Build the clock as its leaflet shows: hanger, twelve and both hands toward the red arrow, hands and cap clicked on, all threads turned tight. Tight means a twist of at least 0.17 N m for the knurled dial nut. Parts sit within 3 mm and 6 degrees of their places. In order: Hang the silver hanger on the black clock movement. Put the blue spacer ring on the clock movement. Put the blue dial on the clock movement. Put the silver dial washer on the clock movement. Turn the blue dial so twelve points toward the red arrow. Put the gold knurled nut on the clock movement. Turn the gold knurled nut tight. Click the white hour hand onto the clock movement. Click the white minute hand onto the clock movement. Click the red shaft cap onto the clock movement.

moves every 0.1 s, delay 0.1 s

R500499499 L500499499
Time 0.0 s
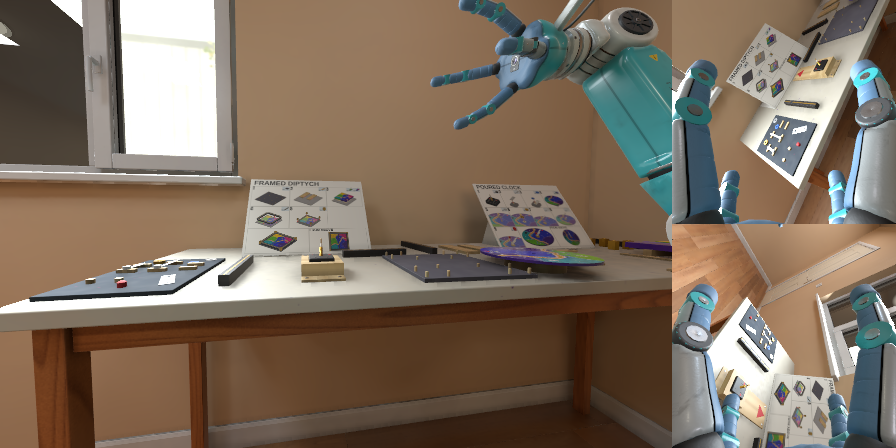C503 R546447331401516496491471595126t500427623i572500623m500572623r428500623e610505307 L411453272547523585587500452126t500573623i573500623m500427623r427500623e366510223 E480502

Li502500499r498500499
Li508500496r492500496
Li514500492r486500492
Li519500488r481500488
Li516500489r484500489
Li511500492r489500492
Li506500495r494500495
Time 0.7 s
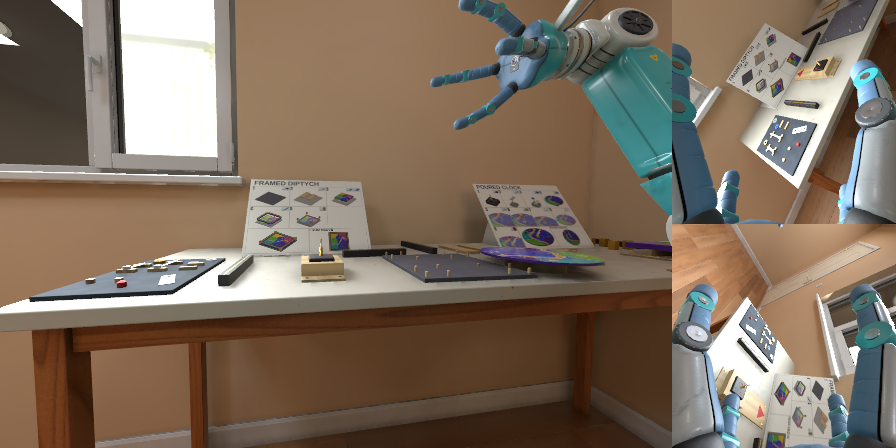C503 R546447331401516495491471595126t500427623i572500623m500572623r428500623e610505307 L411453272547523585587500452126t500573623i590500613m500427623r410500613e366510223 E480502

Li502500498r498500498
Li502500499r498500499
R501496499 L501496499i501500500r499500500
R501492499e501493499 L501492499i501500500r499500500e497492491
R500486498e501487498 L501486499e496486485
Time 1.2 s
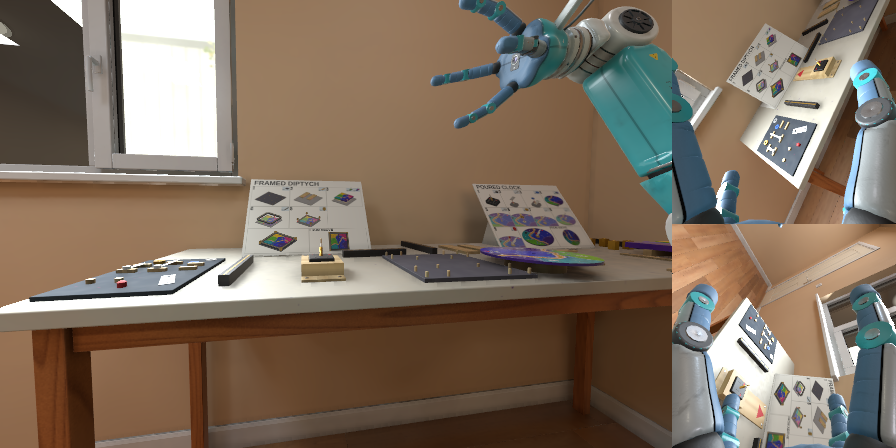C503 R546447331401516495491471595126t500427623i572500623m500572623r428500623e610505307 L411452272547523585587500451126t500573623i597500608m500427623r403500608e366510223 E480502

R500480497e500482498 L500481498e497481485
R501476499e500478498 L500476498e497476487
R501473500e500474499 L500472499e496472489
R500474499e500475499 L500473499e497473491
R500476499e500477499 L500476499e498476492
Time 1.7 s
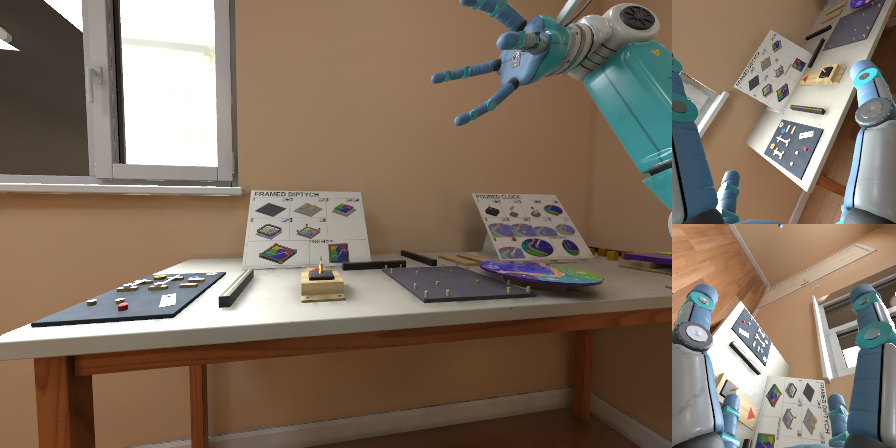C503 R546446331401516495491471595126t500427623i572500623m500572623r428500623e610505307 L411451272547523585587500452126t500573623i596500609m500427623r404500609e364508216 E480502

R500479500e501480498 L500479500e499480493
R500479500e501480498 L501480500e500481494
R500479499e500480498 L501479499e500480494
R500478499e500480498 L500478499e500479493
R500477499e500478499 L500477499e499477493
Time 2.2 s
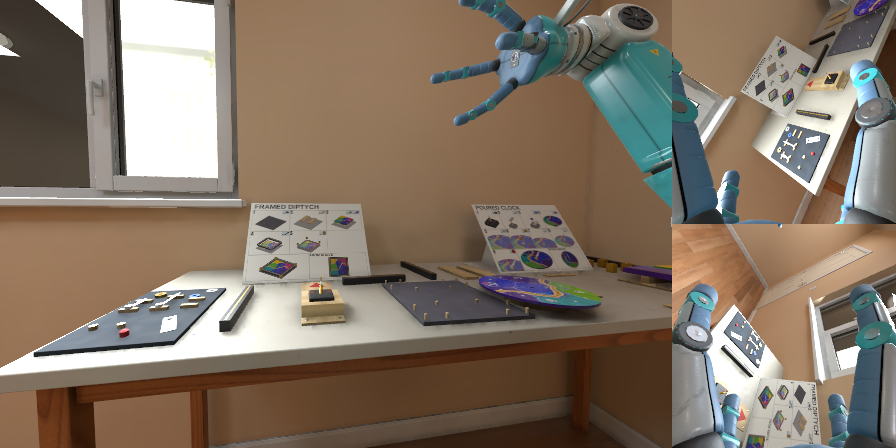C503 R546446331401516495491471595126t500427623i572500623m500572623r428500623e611504306 L411452272547523585587500451126t500573623i596500609m500427623r404500609e363508212 E480502

R500478500e500479499 L500478499e499478494
R500480500e501481498 L500479500e500480494
R501479499e501480498 L500478500e500479494
R501477499e501479499 L500478499e499478493
R500479499e500481499 L500480499e499480493
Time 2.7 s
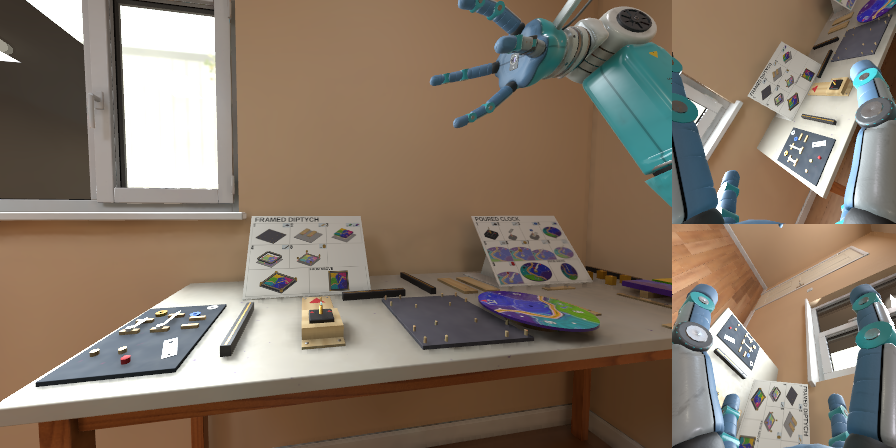C503 R546447332401516495491471595126t500427623i572500623m500572623r428500623e611504306 L411452272547523585587500451126t500573623i596500609m500427623r404500609e363507209 E480502

R500481500e501482498 L500481500e500481493
R500485500e501484497 L500484500e501484492
R501490499e501490497 L501490499e500489492
Le499495494
R500498500 L500498499
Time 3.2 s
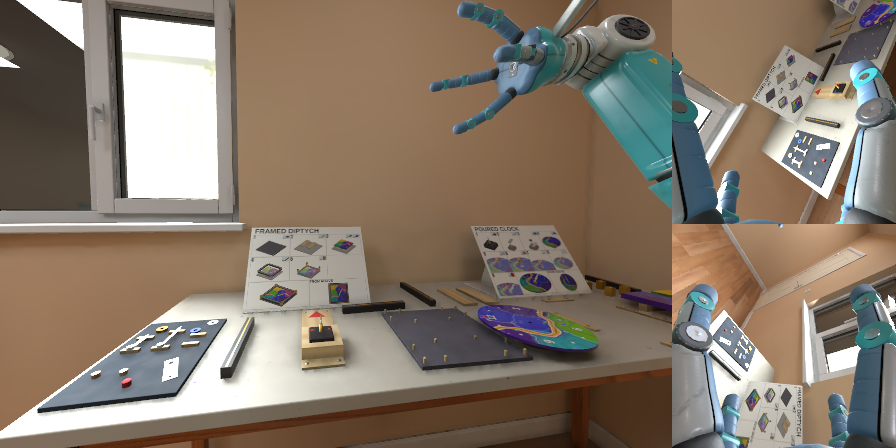C503 R546449332401516495491471595126t500427623i572500623m500572623r428500623e611505305 L411454273547523585587500451126t500573623i596500609m500427623r404500609e362507205 E480502

hold
hold
hold
R496501502499501499500t500505500i495500500m500495500r505500500 L495500494t500495500m500505500
R491504508496503498500t500512500i488500500m500488500r512500500 L487502488499499499500t500488500m500512500
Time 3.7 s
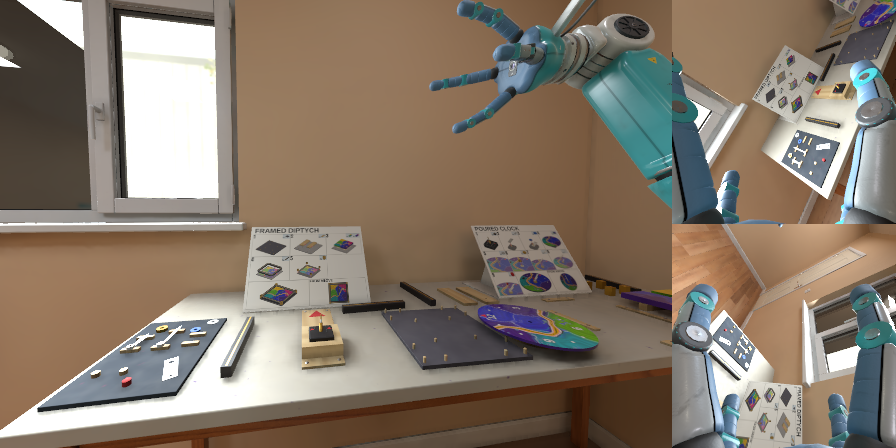C503 R545449332401516496491472595126t500428623i572500623m500572623r428500623e611504305 L410454272547523585587500451126t500573623i596500609m500427623r404500609e362506204 E480502

R486509513492506495500 L477505480497498498500t500488500m500512500
R482513516488510493500t500510499i490500499m500490499r510500499 L470509472495497498500t500490500m500511500
R482516517485513492500t500507499i490500499m500490499r510500499 L466512468493495497500t500493500m500511500
R484516515483514492500t500506500i489500500m500489500r511500500 L465514467491493495500t500495500m500511500
R486516513483516492500t500505500i488500500m500488500r512500500 L465516467489491494500t500495500m500511500
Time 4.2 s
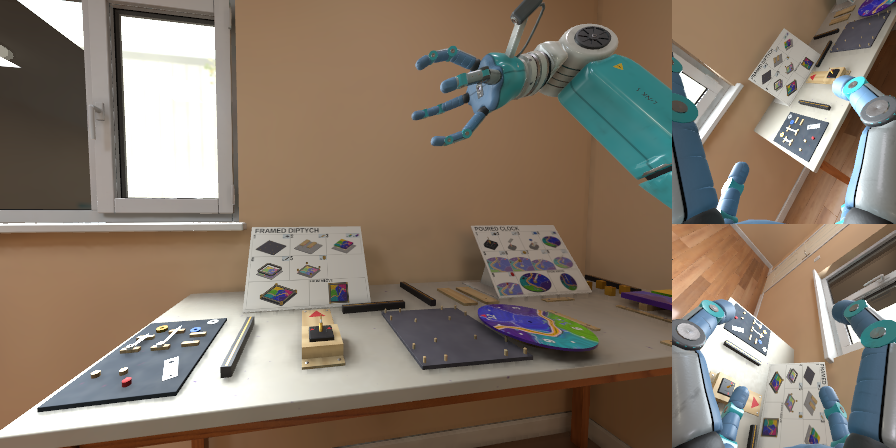C503 R537456341404527507505492600099t500443623i556500623m500556623r444500623e612502305 L395459259543529586590492458099t500557624i596500609m500445624r404500609e364513195 E480502

R487516512483517492500t500505500i487500500m500487500r513500500 L465518468488490494500t500495500m500511500
R488516510483517493500t500507500i488500500m500488500r512500500 L466520468487488493500t500493499m500511496e506505466
R489516510484518494500t500508500i489500500m500489500r511500500 L467522469486487492500t500492500m500512493e508501457
R490517509484519495500t500509500i495500500m500495500r505500500 L468523470486485492500t500492500m500512490e511497449
R490517509485519496500t500509500i495500500m500495500r505500500 L468524470486484492500t500492498m500512491e514494447
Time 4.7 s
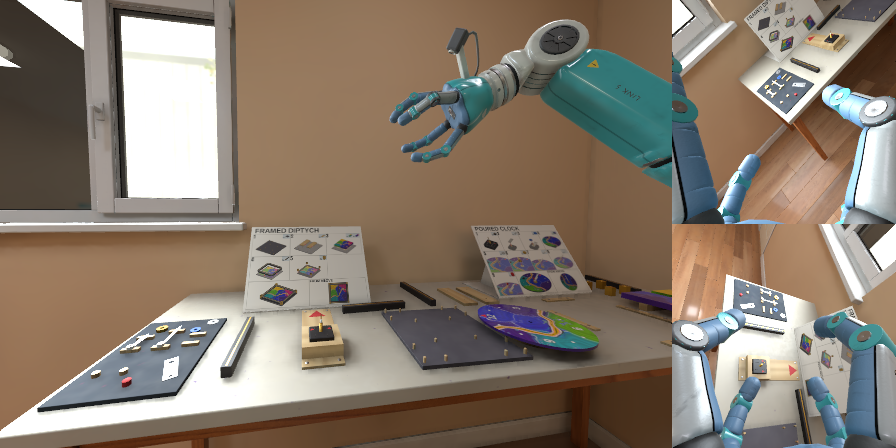C503 R530466348414544526538521590073t500453623i539500623m500539623r461500623e615496305 L376472242529544585594471483072t500547623i596500609m500462619r404500609e367517177 E480502

R490518508485520496500t500510500 L469526471487483492500t500493496m500511494e517494450
R490519508486521497500t500508499i485500497m500485497r515500497 L470528473487482492500t500491493m500509497e518495458
R490520508487521498500t500502500i499500500m500499500r501500500 L470530474488482492500t500488490m500502499e518499467
R491521508487521498500t500508499i489500498m500489498r511500498 L471532474489481492500t500488491m500503499e520499467
R490523508488522499500t500501500i506500501m500506501r494500501 L473534475489481493500t500491495e520500470
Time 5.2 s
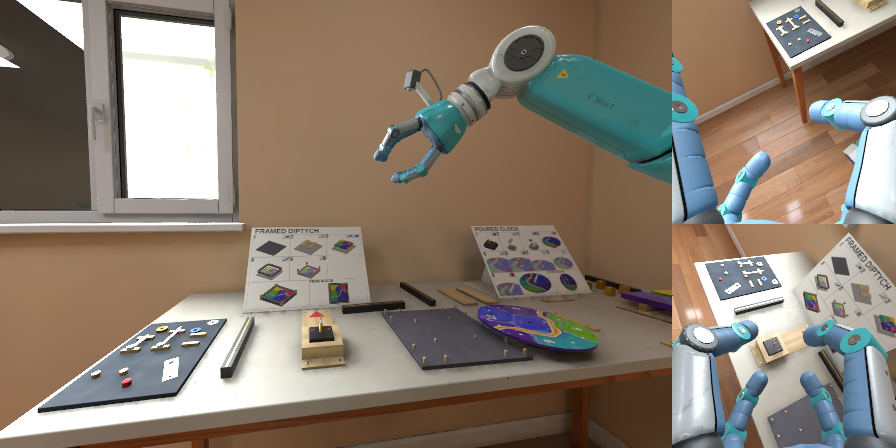C503 R525478353430558542569539561054t500463623i531500622m500531622r469500622e614491306 L358488227510561579587457522045t500532615i596500609m500474611r404500609e376515153 E480502

R490525508489523499500 L475535476490481493500t500494498
R490528508490523500500t500498501 L476537478492482494500t500501502m500505498
R490531508491523501500 L477539480493483495500t500496499i498500502m500515492r502500502
R491535507492522501500 L479541481494485496500t500500499i500500499m500500501r500500499
R492537506493520501500 L482543483495487497500t500497499
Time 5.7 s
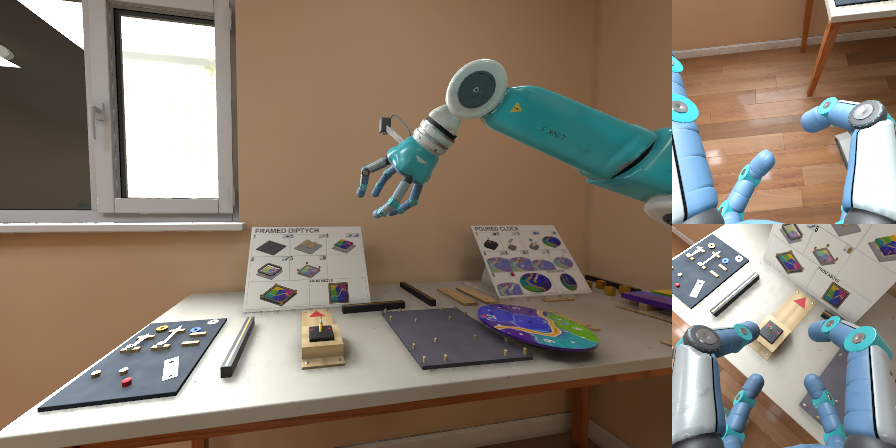C503 R520494359451567555586548518057t500465623i535500623m500535623r465500623e607493310 L344510215493573568568454556029t500525612i595500609m500483608r405500609e386518141 E480502

R493537506495516501500 L485543486496489498500m500492504
R494535505497511501500 L488541488497492498500i502500498r498500498
R496528503498507500500 L492531492498495499500i502500498r498500498
R498518501 L496519495i502500498r498500498
R500508500500501500500 L498509497
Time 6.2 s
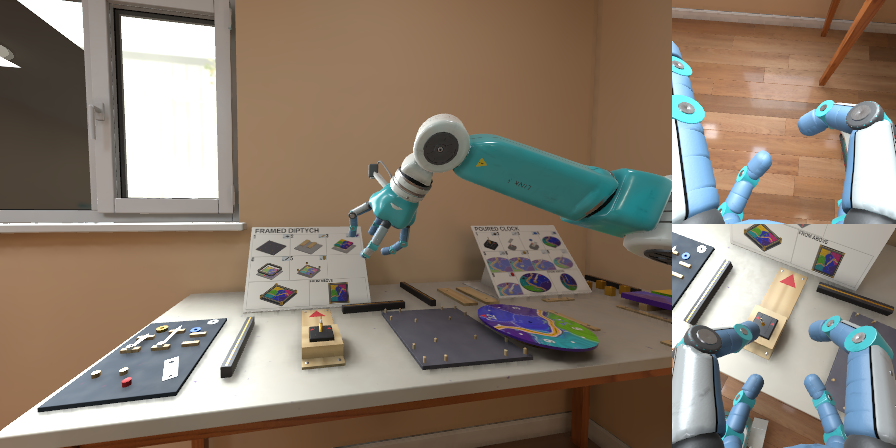C503 R517512362463571560587550494057t500465623i536500623m500536623r464500623e600502312 L337531209485577563557455569034t500524611i593500612m500476611r407500612e395526138 E480502

Li502500498r498500498
Li502500498r498500498
Li502500498r498500498
Li502500498r498500498
hold
R500498500 L500498500i504500497r496500497
R500497500 L500497500
hold
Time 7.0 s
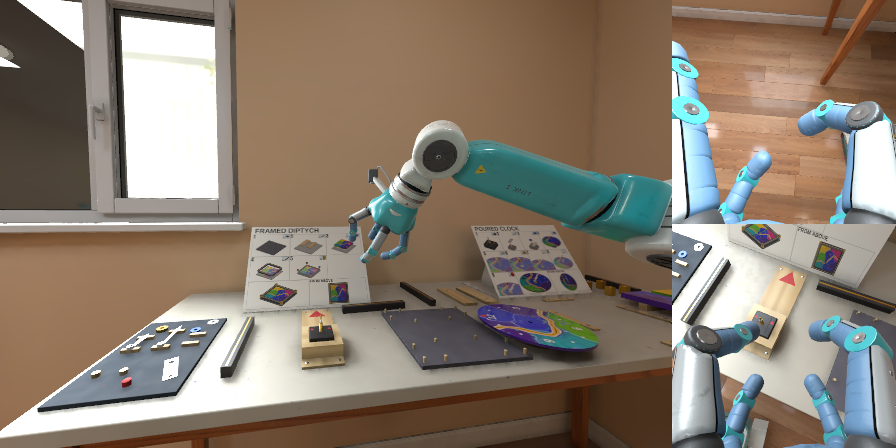C503 R517514362463571560587550494057t500465623i536500623m500536623r464500623e600503311 L336532208485577562557455569034t500524611i590500614m500476611r410500614e396526138 E480502

Li503500497r497500497
Li503500497r497500497
hold
Li502500498r498500498 B500500498
B500500491
B500500480
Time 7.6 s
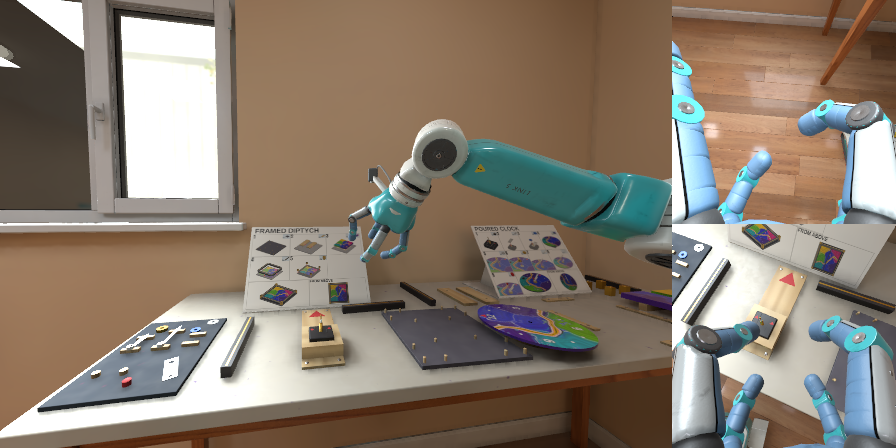C503 R517513362463571560587550494057t500465623i536500623m500536623r464500623e600503312 L336532208485577562557455569034t500524611i593500612m500476611r407500612e396526138 E480502

R501499499 L501499500i502500498r498500498 B500500468
R502499499 Li504500496r498500498 B500499459
L500499501r498500498 B500498451
B500498443
L500499501 B500497436
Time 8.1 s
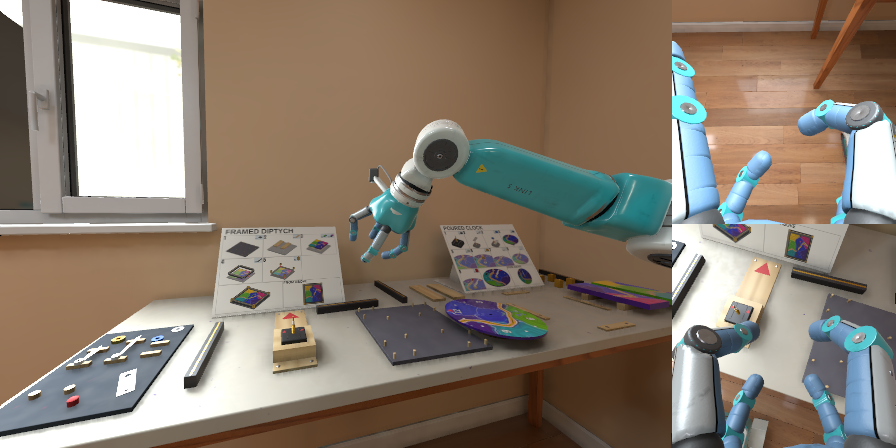C503 R517513362463571560587550494057t500465623i536500623m500536623r464500623e601503311 L336532209485577563557455569034t500524611i592500612m500476611r409500613e396526138 E480502

R501499500 B500496430
R501499500 B500494424
R501499500500501500500 B500493420
L500499500 B500491419
B500490420
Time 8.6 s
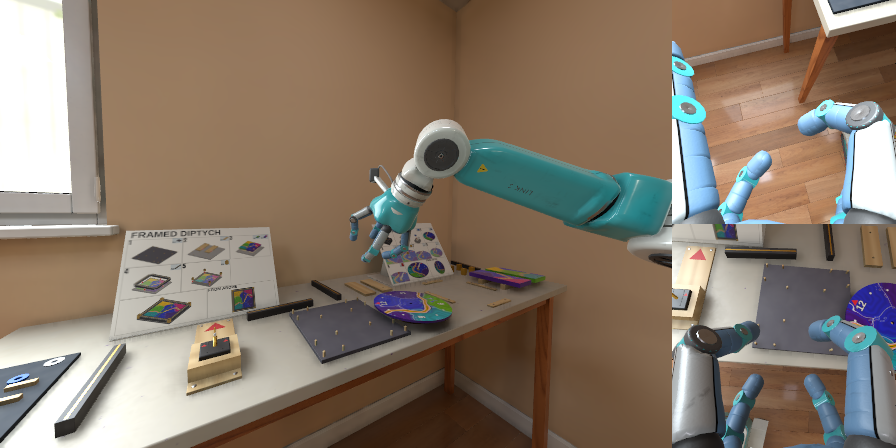C503 R517513362464571561587550494057t500465623i536500623m500536623r464500623e601503311 L336532209485577563557455569034t500524611i592500612m500476611r410500614e396526139 E480502

B500488420
L500499500 B500486421
B501484425
B502483430
B503481435
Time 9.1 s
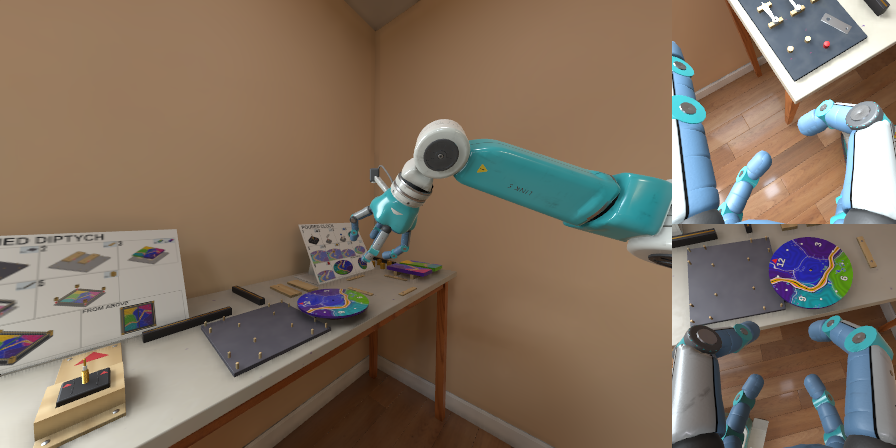C503 R517513362464571561587550494057t500465623i536500623m500536623r464500623e601503311 L336532209485577563557455569034t500524611i592500612m500476611r410500614e396526139 E480502

B503480443
B503479455
R499498500 L500499498 B503478465
B503477474
R499499500 B502477485
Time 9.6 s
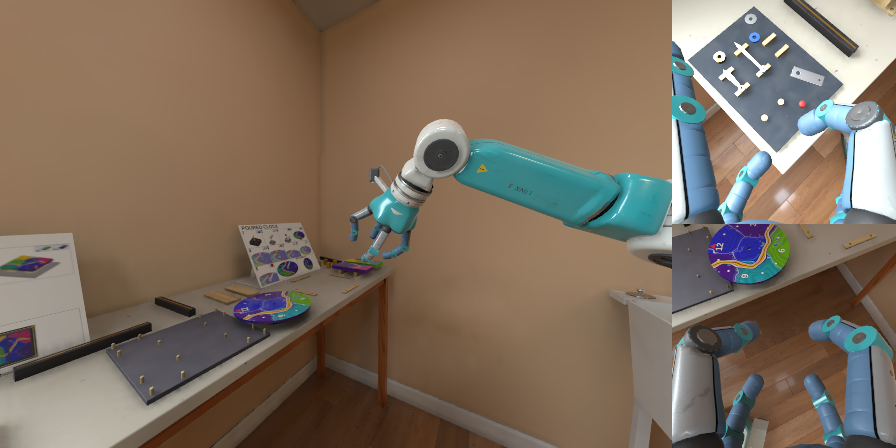C503 R517513362464571561587550494057t500465623i536500623m500536623r464500623e601503312 L336532209485577562557455569034t500524611i592500612m500476611r410500614e396526139 E480502

R499499499500499500500 L500499499 B502476494
R500498498 B505476496
B514476500
R500500502 B524476511
L499500503 B534477519
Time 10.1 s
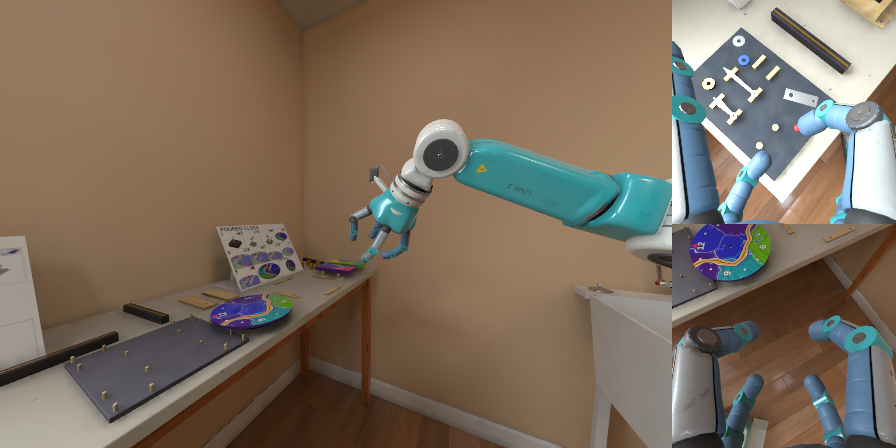C503 R517513362463570561587550494057t500465623i536500623m500536623r464500623e600503313 L336532209485576563557455568034t500524611i592500612m500476611r410500614e395527140 E480502

B543478521
L500499500 B551479521
B558480522
R499500501 B563481522
B566483522
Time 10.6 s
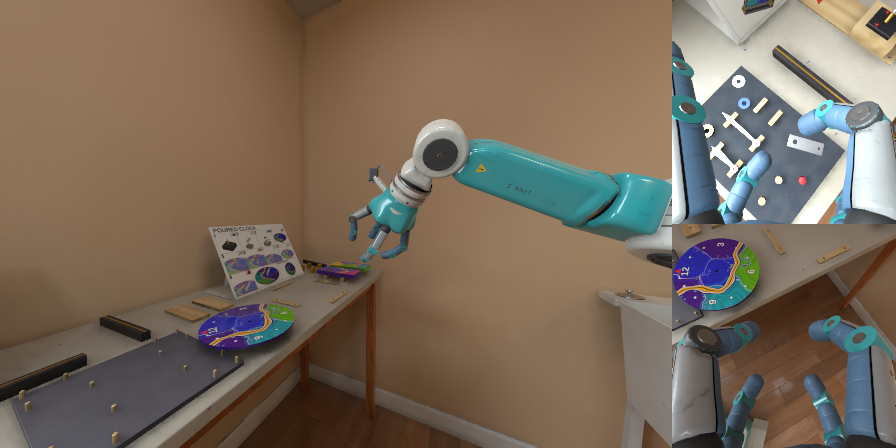C503 R517513362463571560587550494057t500465623i536500623m500536623r464500623e599503315 L336532208485577563557455569034t500524611i592500612m500476611r410500614e395526142 E480502

B567484522
B567485522
B566486522
B562487522
B556488522
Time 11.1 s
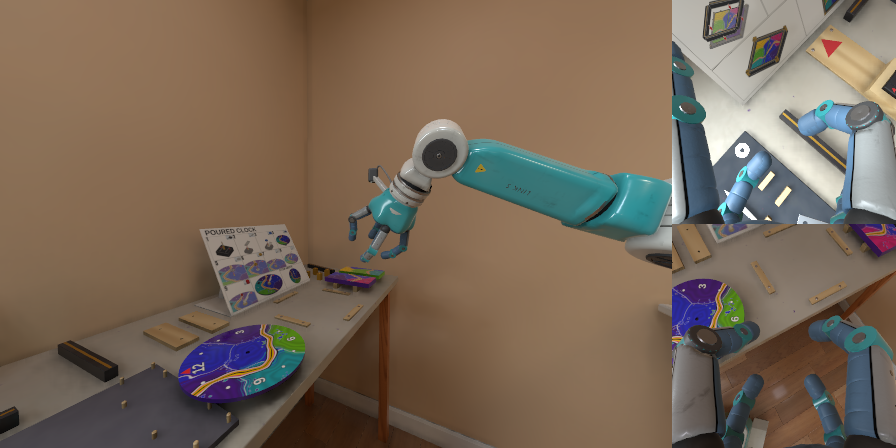C503 R517513362463571560587550494057t500465623i536500623m500536623r464500623e601503311 L336532208485577562557455569034t500524611i592500612m500476611r410500614e396526138 E480502

B548488522
B540489522
B531489523
B520489523
B510489524
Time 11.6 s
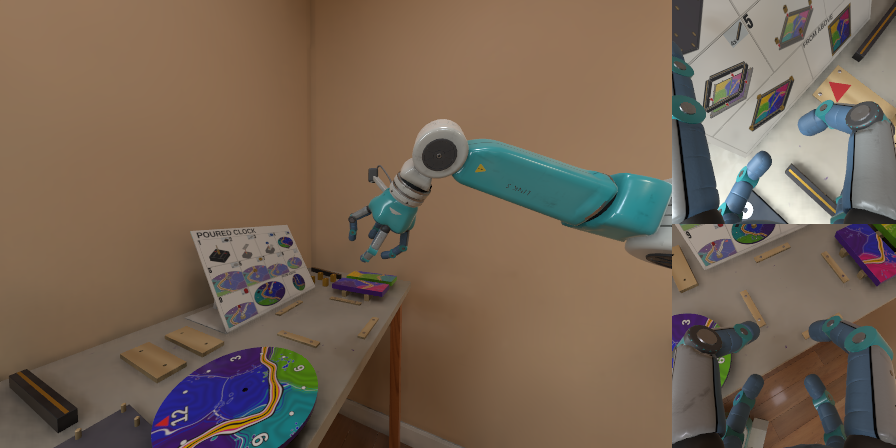C503 R517514362463571560587550494057t500465623i536500623m500536623r464500623e601502311 L336532208485577562557455569034t500524611i592500612m500476611r410500614e396526138 E480502

B504490527
B501491530
R499499500 B501492539
L499499500 B501492551
B501493562
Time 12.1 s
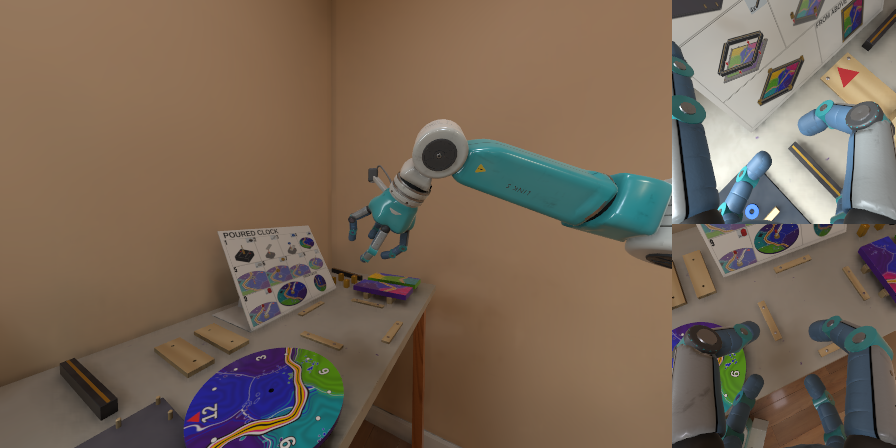C503 R517513362463571560587550494057t500465623i536500623m500536623r464500623e600503312 L336532208485577563557455569034t500524611i592500612m500476611r410500614e396526138 E480502

R500498499 L500499498 B501494567
L500499499 B501496568
L500499500500499500500 B502497569
B502498564
L500499500500500500500 B502499555
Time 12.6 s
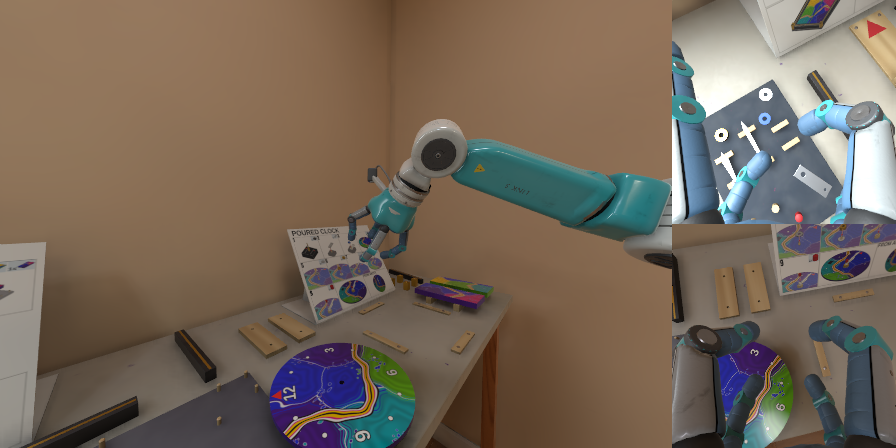C503 R516513362463571560587550494057t500465623i536500623m500536623r464500623e600503312 L336532208485577562557455569034t500524611i592500612m500476611r410500614e396526138 E480502

B503500542
L500499501 B503501528
hold
R502499500 L500499502
hold
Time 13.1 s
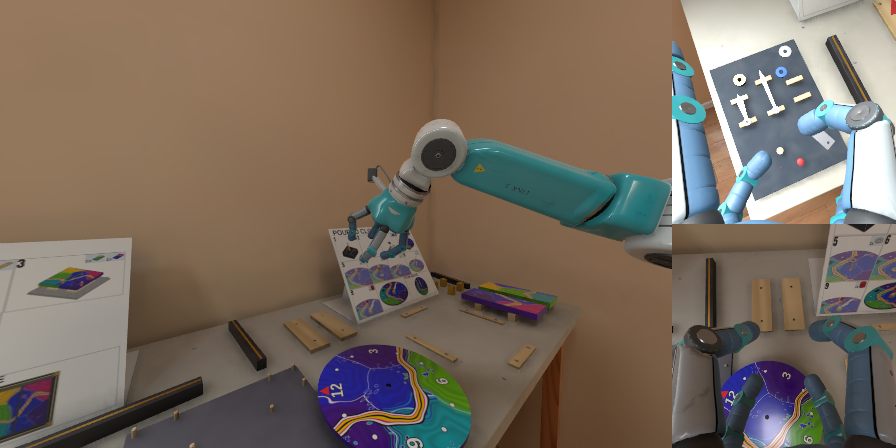C503 R516513362463571560587550494057t500465623i536500623m500536623r464500623e600502311 L336532208485577562557455569034t500524611i592500612m500476611r410500614e396526138 E480502

hold
hold
B500500500
E508503
E529511
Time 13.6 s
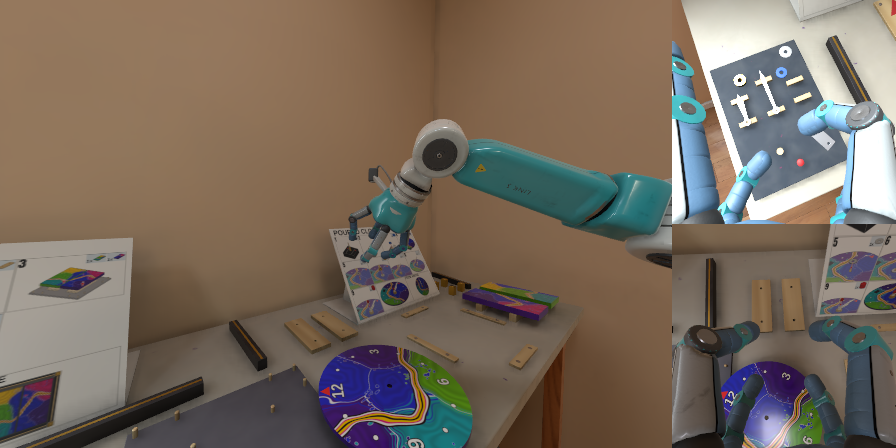C503 R517513362463571560587550494057t500465623i536500623m500536623r464500623e601502311 L336532208485577562557455569034t500524611i592500612m500476611r410500614e396526138 E480502

E559523
E591536
E619548
E639556
E651560
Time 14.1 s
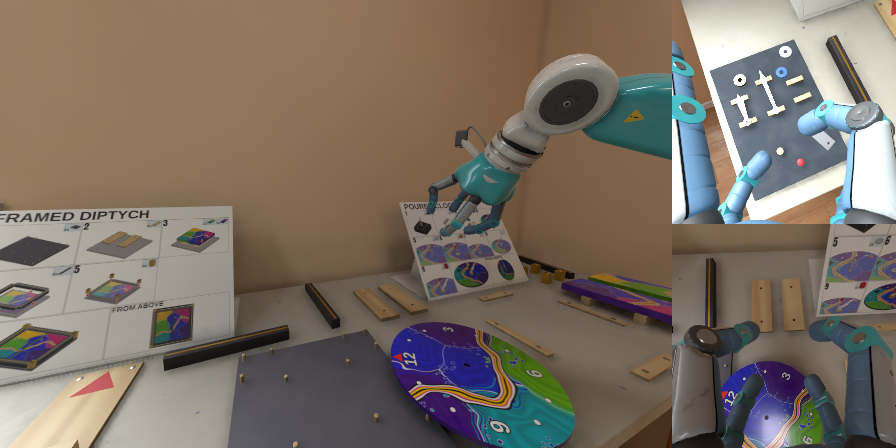C511 R561510348486571569580550465057t500465623i536500623m500536623r464500623e623499272 L339529264507577564577455546034t500524611i592500612m500476611r410500614e372523178 E500510

E652560
E642556
E622549
E594538
E559524
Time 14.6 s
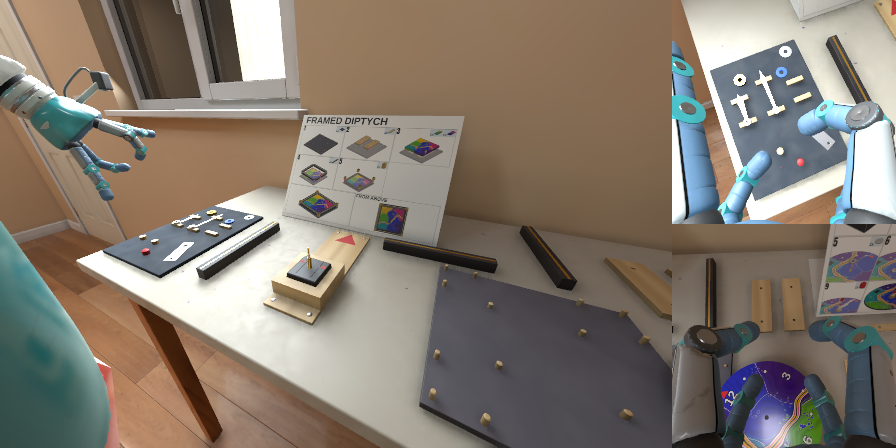C529 R628503269539571559531550419057t500465623i536500623m500536623r464500623e618492172 L413522368550577540586455478034t500524611i592500612m500476611r410500614e374516284 E545528

hold
hold
hold
hold
hold
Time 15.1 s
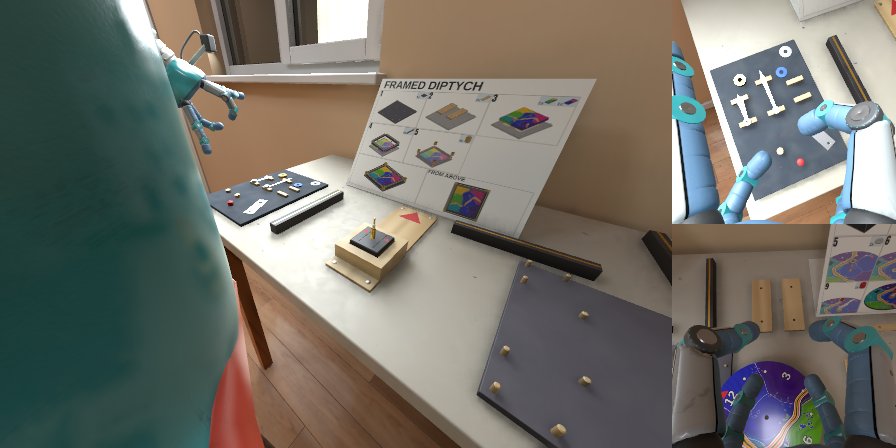C533 R634501242550571550514550414057t500465623i536500623m500536623r464500623e604491149 L443520383557577529580455461034t500524611i592500612m500476611r410500614e388514309 E557533

hold
L502501498497496500500t500498500m500502500r494500495
L505503497493492499500t500498499m500504499
L506505496488486498500t500494497i502500498m500510495r497500497
L507506495485480498500t500498499i504500497m500504498r497500497
